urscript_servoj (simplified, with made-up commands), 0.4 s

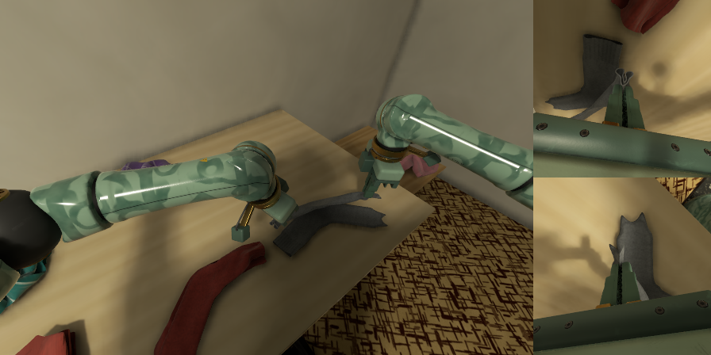R joints 62 61 -50 104 115 -121 7, 485 -365 855, 0 0 -100, -94 35 0, 3. L joints 89 3 -90 91 89 -83 56, 478 -128 854, 21 -33 -92, 85 53 0, 3. Torso joints 250. Base. Head -15 45. Camera 183 -21 1286, 68 -18 -71, -26 -97 0
right: servoj([1.0744, 1.0731, -0.8695, 1.8120, 2.0048, -2.1105, 0.1135])
right: rq_move(247)
left: servoj([1.5458, 0.0464, -1.5769, 1.5844, 1.5455, -1.4401, 0.9810])
left: rq_move(248)
set_torso([0.250])
set_base([0.000, 0.000, 0.0000])
set_head([-0.2604, 0.7867])

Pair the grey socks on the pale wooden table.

right: servoj([0.9706, 1.1322, -0.8481, 1.8755, 1.9348, -2.0069, 0.0649])
right: rq_move(254)
left: servoj([1.5032, 0.0320, -1.6163, 1.6211, 1.4744, -1.4251, 1.0433])
left: rq_move(255)
set_base([0.000, 0.000, -0.0006])
